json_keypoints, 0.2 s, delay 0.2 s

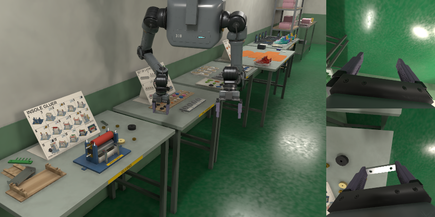R 112 -165 162, 0 0 -100, 1 100 0, 80. L 417 279 328, 34 8 -94, 2 100 9, 94. Base. Camera 1787 349 908, -89 -26 -38, -29 96 2
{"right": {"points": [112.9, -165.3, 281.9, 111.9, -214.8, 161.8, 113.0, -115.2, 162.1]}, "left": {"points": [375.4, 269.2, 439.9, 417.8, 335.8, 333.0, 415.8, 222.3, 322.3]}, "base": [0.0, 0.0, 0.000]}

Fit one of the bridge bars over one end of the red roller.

{"right": {"points": [195.4, -220.8, 283.5, 192.1, -263.8, 163.6, 198.7, -178.1, 163.4]}, "left": {"points": [375.7, 269.2, 439.8, 417.9, 335.9, 333.0, 416.0, 222.5, 322.2]}, "base": [0.1, -0.2, 0.000]}
